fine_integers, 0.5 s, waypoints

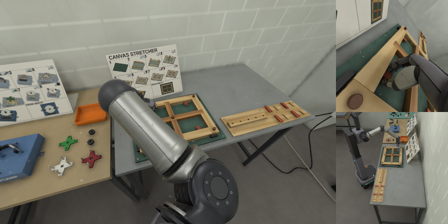R 472 -442 20, 4 -3 -100, -68 -73 -1, 16, tips 12 23 104, 20 51 106, 6 54 105, -8 36 47. Base. Head -56 48. Camera 95 -67 589, 37 -55 -74, -83 -56 0
47236,-44246,1956,29105,-11475,713,1643,1226,2314,10428,1974,5077,10590,564,5358,10523,-815,3572,4658,0,0,0,-9809,8387

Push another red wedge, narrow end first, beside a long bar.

47265,-44295,1964,29104,-11477,723,2684,1279,1730,10458,1981,5703,10607,569,5963,10542,-813,3576,4651,-6,-9,1,-9806,8388
